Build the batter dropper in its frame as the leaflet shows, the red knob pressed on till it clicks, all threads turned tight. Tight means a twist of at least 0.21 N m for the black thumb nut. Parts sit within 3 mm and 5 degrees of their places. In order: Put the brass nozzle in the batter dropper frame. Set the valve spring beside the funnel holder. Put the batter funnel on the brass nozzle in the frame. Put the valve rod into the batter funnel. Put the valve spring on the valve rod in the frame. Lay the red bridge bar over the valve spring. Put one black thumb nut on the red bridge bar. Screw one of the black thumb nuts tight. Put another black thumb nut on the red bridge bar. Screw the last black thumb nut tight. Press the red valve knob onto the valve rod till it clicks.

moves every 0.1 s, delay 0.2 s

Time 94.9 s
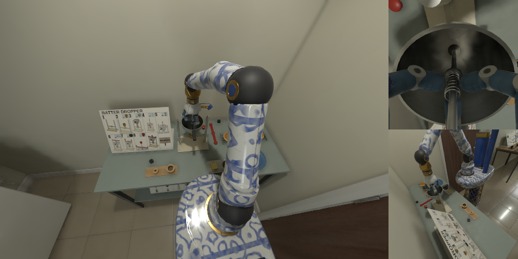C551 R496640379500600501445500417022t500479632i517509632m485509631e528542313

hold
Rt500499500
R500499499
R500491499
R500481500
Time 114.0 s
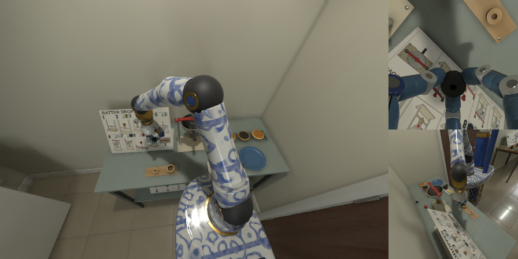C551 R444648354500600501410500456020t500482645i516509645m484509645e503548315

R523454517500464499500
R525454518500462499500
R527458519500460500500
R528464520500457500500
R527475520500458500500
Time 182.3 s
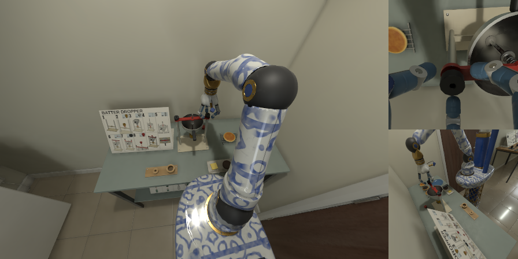C551 R517629381500600500407500536043t500470646i526515646m474515647e535539307

R500500500501445500500
R500499500501445500500
R500499500501446500500
R500500500501452499500
R500500500501460500500
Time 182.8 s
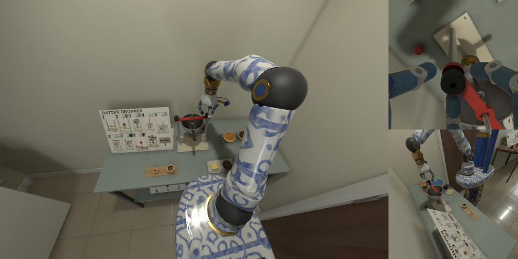C551 R518629381500600500421500438043t500470646i526515646m474515647e541540308

R500500500500477500500
R500500500500491500500
hold
hold
R500499500500502500500t500502500i498499500m503498500
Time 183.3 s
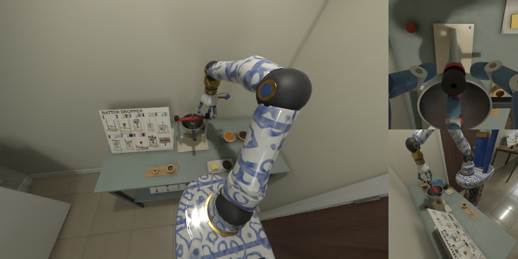C551 R518629381500600500460500409043t500470646i526515646m474515647e544541308

Rt500508500i493496500m507496500
R500500500t500511500i490494500m510494500
Rt500504499i495497498m506497498
Rt500514494i482489491m519489490
R500500500500503500500t500499500i501500500m503498500
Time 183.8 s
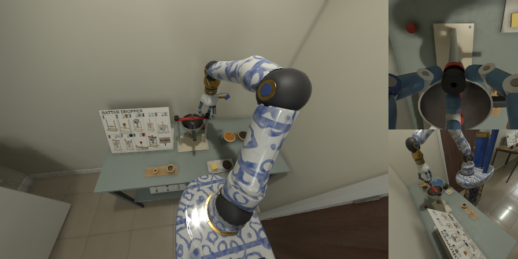C551 R517629381500600500458500409027t500479646i519511647m481511647e544541308

R500499500500517500500t500511496i485492493m514492493
R501499500500533500500t500523488i471484480m528484480
R500500500499545500500t500531480i462479468m537478467
R500500500499551500500m536478468
R500499499499555500500
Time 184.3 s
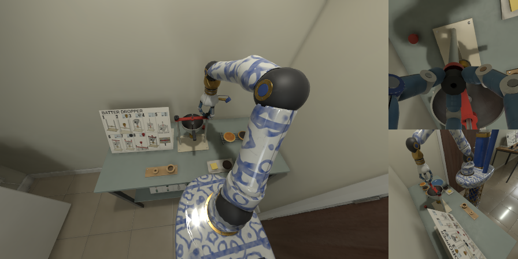C551 R518629381500600500430500428021t500482645i517509645m485509645e542540308

R500499499499555500500
R500499499499555500500
R500499499499555500500
R499499499499555500500
R499499499499555500500
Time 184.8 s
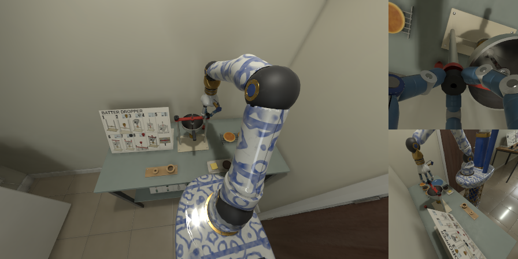C551 R518629381500600500402500522020t500482645i516509645m485509645e536539307

R499499499500555500500
R499499500500555500500e496499499
R499499500499555501500
R500499500499555501500
R499499500499556500500
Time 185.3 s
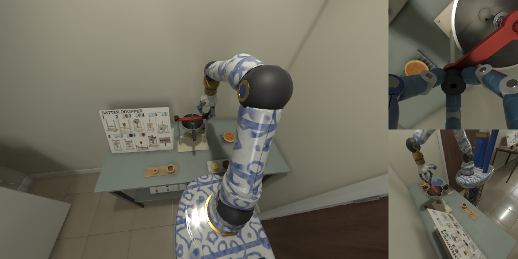C551 R518629381500600500468500595020t500482645i516509645m485509645e532538306

R499499500500556500500
R499499500500556500500
R499499500500555500500
R499499500499555501500
R500499500500555501500
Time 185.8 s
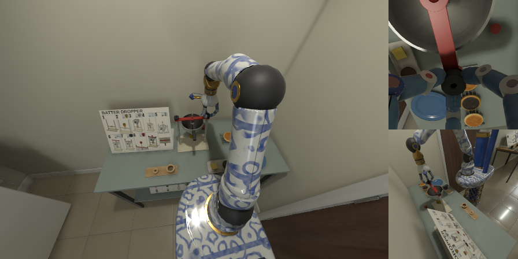C551 R518629381501600500566500575020t500482645i516510645m485509645e528538306

R500499500500555500500
R500499500500555500500
R500499500499555501500
R500499500499556501500
R500499500500556500500
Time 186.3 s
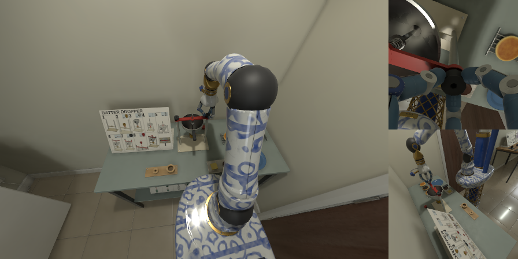C551 R518629381500600500598500483020t500482645i516509645m485509645e525538305

R500499500500554499500
R500499500500549500500e498500500
R500499500500541500500
R500499500500525500500
hold
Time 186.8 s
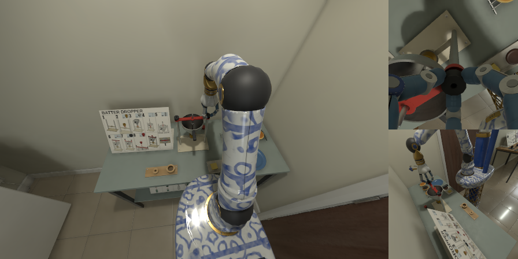C551 R518629381500600500541500409020t500482645i516509645m485509645e522538305

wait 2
Rt500515492i479489487m521488487
Rt500499500i499500500m501500500
Ri501500500m499500500
Rt500499500i501500500m499501500
Rt500499500i501500500m499501500
Rt500498500i501501500m499501500
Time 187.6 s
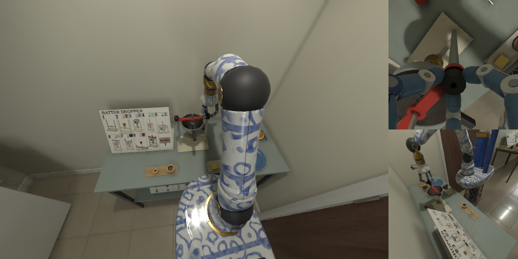C551 R518629381500600500527500404025t500480645i518511646m483510646e521538305

Rt500492500i507504500m492504500
Rt500492501i507504500
hold
hold
R501500499500492500500
R501500499500477500500t500499500
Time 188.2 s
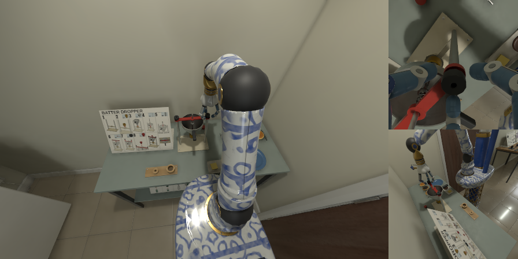C551 R518629381500600500527500404042t500471646i525515646m475514646e521538305

R500499500500462500500
R500499501500452500500
R500500500500447500500
R500500500501445500500
R500500500501445500500
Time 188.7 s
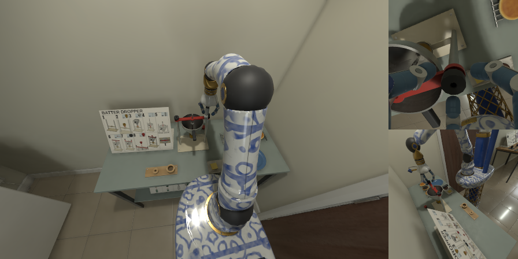C551 R518629381500600500577500437043t500470646i526515646m475514646e523538305

R500500500501444500500
R500500500500445500500
R500500500500445500500
R501500500500444500500
R501500500501445500500
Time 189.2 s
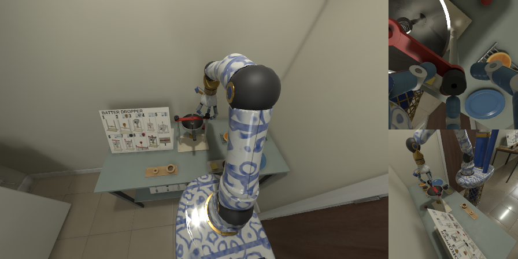C551 R518629381500600500594500534043t500470646i526515646m475514646e526538305

R500500500501445500500
R500500500501445500500
R500500500500445500500
R500499500500445500500
R500499500501445500500
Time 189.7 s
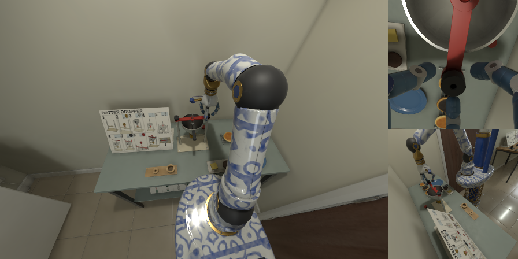C551 R518629381500600500519500598043t500470646i526515646m475514646e529538306

R500500500501444500500e511502502
R500500500501444499500
R501500500500445500500
R500500500500445500500
R500500500501445500500
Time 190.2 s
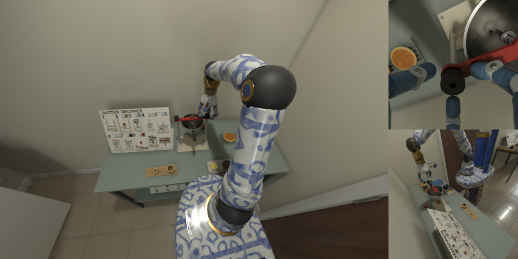C551 R517629381500600500425500566043t500470646i526515646m475514646e534538306

R500500500501445500500
R500500500501445500500
R500500500501445500500
R500500500501445500500
R500499500501449500500
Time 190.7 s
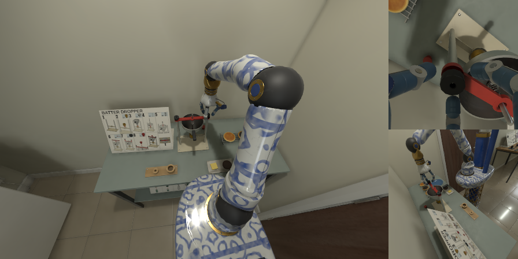C551 R518629381500600500405500469043t500470646i526515646m475514646e538539307

R500499500501455500500
R500500500500470500500
R500500500500486500500
R500500500
hold
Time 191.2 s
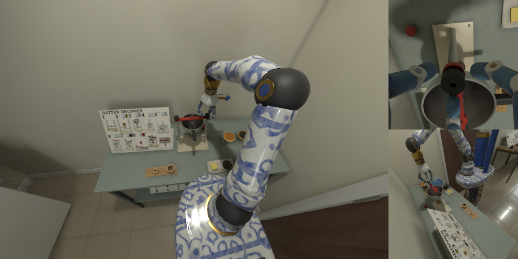C551 R517629381500600499453499412043t500470646i526515646m475514646e543541308

hold
R500500500500501500500t500505500i496498500m504498500
Rt500511500i492495500m509495500
R500500500500501500500t500511500i491494500m509495500
Rt500503499i496497499m504498499
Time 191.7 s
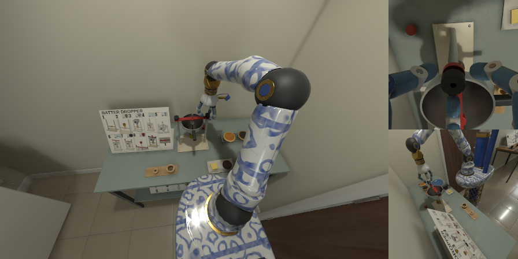C551 R517629381500600500453500412039t500473646i524514646m476514646e543541308

Rt500513494i484491492m516491492
R500499500500503500500t500524486i471483479m529484479
R500499500500515500500t500531480i464479470m535480470
R500499500500529500500t500525485i470482477m529483478
R500499499500542500500t500523487i471484479m527483480
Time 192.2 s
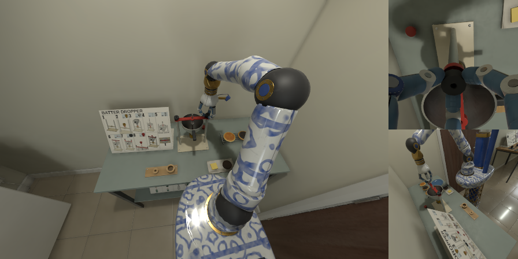C551 R517629381500600500449500414021t500481645i517510645m485509645e543541308

R500498499499550500500t500526484i467483475m529481476
R500498499499554500500t500529482i464482471m532479472e493498499
R500499499499555500500
R500499499499556500500
R500498499499555500500t500528482i465481471m532479472
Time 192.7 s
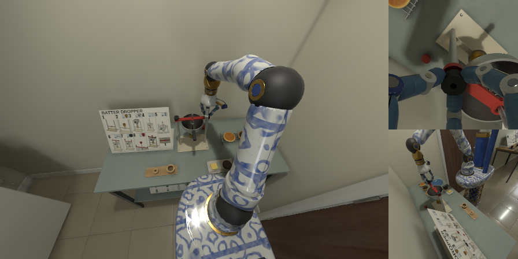C551 R518629381500600500401500483020t500482645i517509645m486510644e539540307

R499498499499555500500
R499498499499556500500
R499498499500556500500
R499498499500555501500
R499498499499555501500
